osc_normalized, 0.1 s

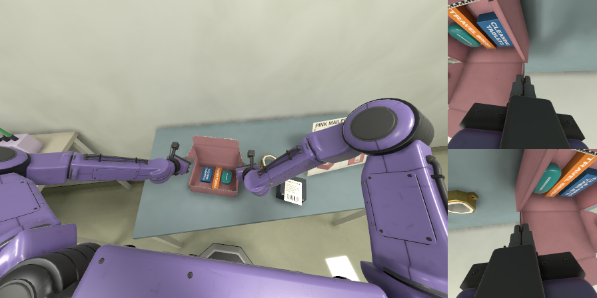R 510 -28 138, 72 25 -65, -35 94 -3, 6. L 513 221 137, 70 -27 -66, 38 92 3, 6. Base. Camera 124 9 751, 61 7 -79, 12 -99 0

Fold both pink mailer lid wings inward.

[-0.006, 0.022, -0.004, 0.013, -0.008, -0.145, 0.92, -0.006, -0.024, -0.002, -0.010, -0.002, 0.141, 0.92, 0.000, 0.000, 0.000]
